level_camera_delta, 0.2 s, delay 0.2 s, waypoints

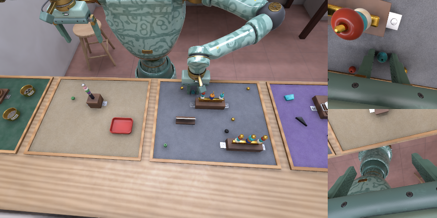R -311 399 528, 0 100 0, -100 0 6, 110. L 103 643 451, 0 100 1, -100 0 7, 30. Base. Camera 657, -4 87 49, 100 5 0

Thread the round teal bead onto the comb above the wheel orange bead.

R500500500 L500499500499499500470 B500500500
